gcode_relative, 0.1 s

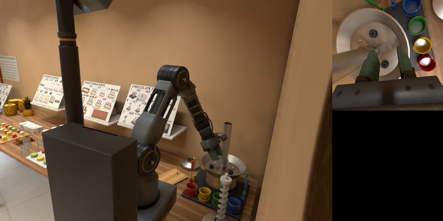R 464 -201 228, 4 -51 -86, -96 23 -18, 35. Base. Camera -481 -359 727, 86 42 -28, 44 -90 4

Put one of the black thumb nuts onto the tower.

G91 G1 X-0.9 Y-6.5 Z-2.9 A4.8 B-2.0 C-3.5 S35.0
